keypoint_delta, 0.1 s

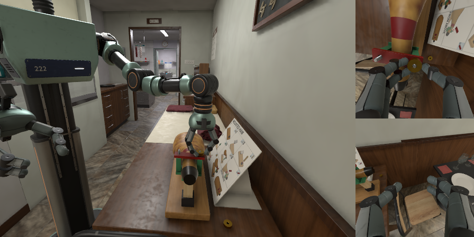R -253 165 276, 79 51 -34, -36 -7 -93, 52, tips 0 -36 145, 12 34 147, -12 34 147. L 85 288 533, 0 100 -1, 100 0 2, 24, tips 0 23 145, 12 -21 147, -12 -15 146. Base. Camera 556, 0 30 95, 100 -1 0

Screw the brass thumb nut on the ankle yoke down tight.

R500500500502500504499499496t500500500i500500500m500500500 L500500501505500501496500500t500501499i500498500m500498500 B500500500
